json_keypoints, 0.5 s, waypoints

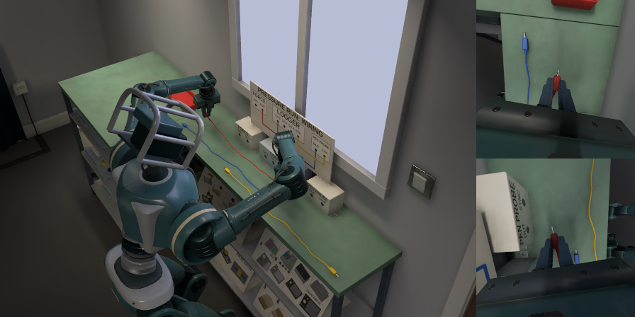R 525 -63 81, 4 -26 -96, -99 -14 0, 12. L 524 554 83, 4 25 -97, 99 -14 1, 12. Base. Camera -382 -1109 1371, 42 65 -64, 83 -56 -3
{"right": {"points": [520.6, -32.2, 197.1, 541.4, -61.2, 81.4, 509.5, -65.8, 81.3]}, "left": {"points": [518.5, 524.0, 199.2, 539.6, 551.5, 83.2, 508.2, 556.0, 83.0]}, "base": [0.0, 0.0, 0.000]}

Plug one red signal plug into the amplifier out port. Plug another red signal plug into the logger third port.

{"right": {"points": [484.5, 6.0, 286.9, 509.5, -16.4, 171.3, 492.3, -26.6, 171.3]}, "left": {"points": [483.1, 466.3, 288.4, 508.3, 487.1, 172.5, 490.9, 497.5, 172.3]}, "base": [-0.5, 0.0, 0.000]}
